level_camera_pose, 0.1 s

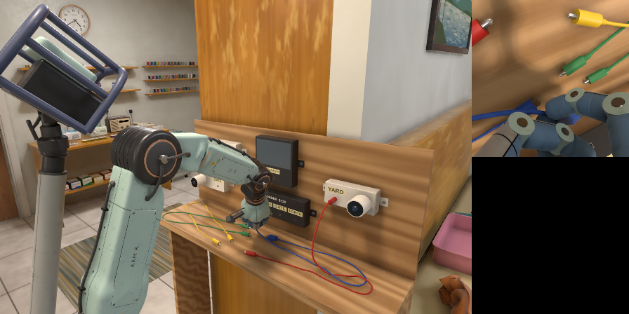R 51 498 913, 3 89 46, -3 -46 89, 14, tips 0 28 102, 8 0 129, -8 -1 129. Base. Camera 1393, -1 27 96, 100 3 0
R513624478503589546497454589014t500500500i500500500m500500500 B500500500

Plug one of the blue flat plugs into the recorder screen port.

R511624480511589544511454588011i486498490m514499490
